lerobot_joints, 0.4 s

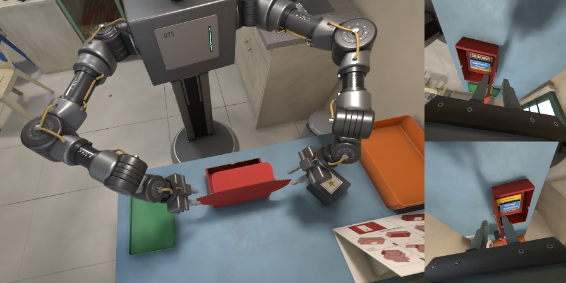R joints 89 33 -94 88 -59 13 64, 594 -141 987, 6 49 -87, -99 12 0, 30. L joints 99 28 -118 68 -50 40 44, 637 203 986, -6 -49 -87, 99 -13 0, 30. Torso joints 775. Base. Camera 810 -105 1717, -48 10 -87, 31 95 -6
{"right_j1.pos": 89.1, "right_j2.pos": 33.4, "right_j3.pos": -93.5, "right_j4.pos": 87.9, "right_j5.pos": -59.4, "right_j6.pos": 13.3, "right_j7.pos": 64.2, "right_grip.pos": 28, "left_j1.pos": 99.0, "left_j2.pos": 28.0, "left_j3.pos": -117.8, "left_j4.pos": 67.8, "left_j5.pos": -49.9, "left_j6.pos": 39.6, "left_j7.pos": 43.5, "left_grip.pos": 27, "t1.pos": 775.3, "forward.pos": 0.0, "left.pos": 0.0, "turn_left.pos": 0.0}

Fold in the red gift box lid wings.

{"right_j1.pos": 85.0, "right_j2.pos": 30.5, "right_j3.pos": -94.2, "right_j4.pos": 85.7, "right_j5.pos": -56.3, "right_j6.pos": 9.9, "right_j7.pos": 63.2, "right_grip.pos": 28, "left_j1.pos": 94.3, "left_j2.pos": 26.9, "left_j3.pos": -115.8, "left_j4.pos": 68.2, "left_j5.pos": -47.2, "left_j6.pos": 35.2, "left_j7.pos": 44.8, "left_grip.pos": 27, "t1.pos": 775.4, "forward.pos": 0.0, "left.pos": 0.0, "turn_left.pos": 0.0}
